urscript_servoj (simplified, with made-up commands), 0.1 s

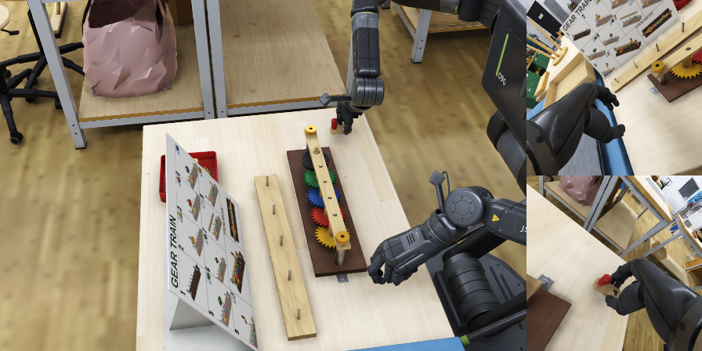R joints 91 38 -123 114 69 -97 172, 365 -259 37, 0 0 -100, 1 -100 0, 18, tips 15 31 124, 23 64 125, 6 64 125, -10 40 60, -21 39 54. L joints 95 80 -107 128 50 -57 61, 411 322 142, -1 1 -100, -100 0 1, 38, tips 15 -21 124, 24 -73 125, 6 -73 125, -10 -40 66, -21 -39 60. Torso joints 302. Base. Camera 740 968 1084, -8 -71 -70, -99 13 -2
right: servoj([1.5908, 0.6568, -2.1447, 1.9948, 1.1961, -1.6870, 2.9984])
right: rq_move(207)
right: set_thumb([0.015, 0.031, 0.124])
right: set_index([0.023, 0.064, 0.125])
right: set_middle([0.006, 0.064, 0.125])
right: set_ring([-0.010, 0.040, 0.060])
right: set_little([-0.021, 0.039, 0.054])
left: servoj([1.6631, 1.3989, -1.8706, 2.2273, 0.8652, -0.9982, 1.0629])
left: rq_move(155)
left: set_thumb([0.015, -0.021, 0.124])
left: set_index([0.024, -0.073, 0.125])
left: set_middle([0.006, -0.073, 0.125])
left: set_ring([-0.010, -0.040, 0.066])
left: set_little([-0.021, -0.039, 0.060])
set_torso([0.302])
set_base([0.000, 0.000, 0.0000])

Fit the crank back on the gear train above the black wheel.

right: servoj([1.6607, 0.6897, -2.1023, 2.0538, 1.2587, -1.7493, 2.9778])
right: rq_move(246)
right: set_thumb([0.018, 0.058, 0.113])
right: set_index([0.021, 0.049, 0.120])
right: set_middle([0.005, 0.051, 0.120])
right: set_ring([-0.010, 0.040, 0.059])
right: set_little([-0.021, 0.039, 0.053])
left: servoj([1.6626, 1.4004, -1.8707, 2.2279, 0.8640, -0.9973, 1.0627])
left: rq_move(154)
left: set_middle([0.006, -0.074, 0.125])
set_base([0.000, 0.000, 0.0002])
